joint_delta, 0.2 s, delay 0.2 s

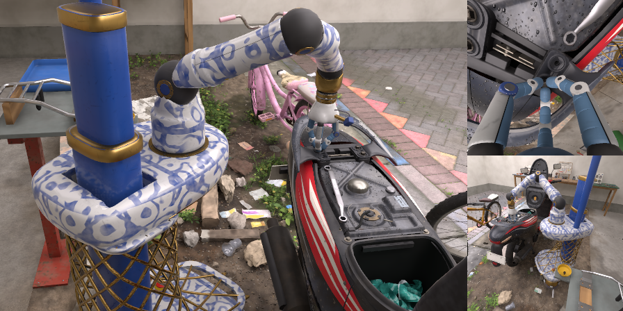R joints 77 59 65 111 -64 59 -121, 436 -218 53, 0 1 -100, -76 65 1, 7, tips 0 -12 146, 11 5 146, -9 6 145. Torso joints 478. Base. Camera -696 -799 705, 68 55 -49, 64 -77 3

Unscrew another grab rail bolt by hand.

R500499501499502501500506t500497500i503502501m497502501 B500500500
